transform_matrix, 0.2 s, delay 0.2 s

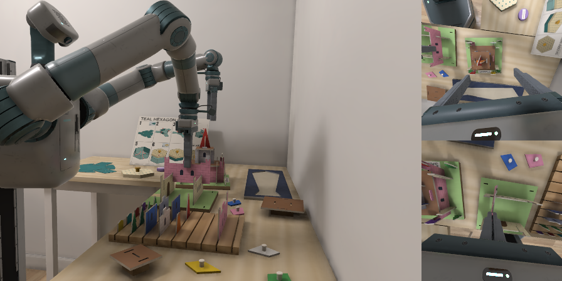R 485 173 124, 0 0 -100, -26 -97 0, 2. L 599 443 288, 0 0 -100, 0 100 0, 128. Base. Camera 429 -990 340, 12 99 -11, 99 -11 3
right matrix: 0.966 -0.258 0.000 0.485 -0.258 -0.966 -0.001 0.173 0.001 0.001 -1.000 0.124; gripper: 0.002
left matrix: -1.000 0.001 0.001 0.599 0.001 1.000 -0.004 0.443 -0.001 -0.004 -1.000 0.288; gripper: 0.128
base: 0.000 0.000 0.000

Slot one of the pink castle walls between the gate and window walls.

right matrix: 0.966 -0.259 0.001 0.485 -0.259 -0.966 -0.001 0.173 0.001 0.000 -1.000 0.112; gripper: 0.000
left matrix: -1.000 0.001 0.001 0.599 0.001 1.000 -0.004 0.442 -0.001 -0.004 -1.000 0.288
